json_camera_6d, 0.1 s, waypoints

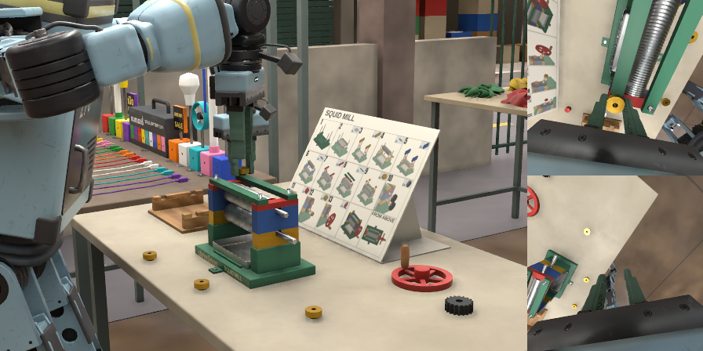R -33 -41 1186, 1 97 22, -25 22 -94, 30. L -46 -14 1662, 2 97 23, -86 13 -49, 27. Base. Camera 544, -2 -97 -23
{"right": {"position": [-0.033, -0.041, 1.186], "rotation": [0.968, 0.043, -0.246, -0.249, 0.221, -0.943], "gripper": 0.030}, "left": {"position": [-0.046, -0.014, 1.662], "rotation": [0.509, 0.192, -0.839, -0.860, 0.133, -0.492], "gripper": 0.027}, "base": [0.000, 0.000, 0.000]}

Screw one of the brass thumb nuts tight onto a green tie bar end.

{"right": {"position": [-0.033, -0.041, 1.186], "rotation": [0.968, 0.043, -0.246, -0.249, 0.221, -0.943], "gripper": 0.030}, "left": {"position": [-0.045, -0.014, 1.662], "rotation": [0.514, 0.190, -0.836, -0.857, 0.134, -0.497], "gripper": 0.039}, "base": [0.000, 0.000, 0.000]}
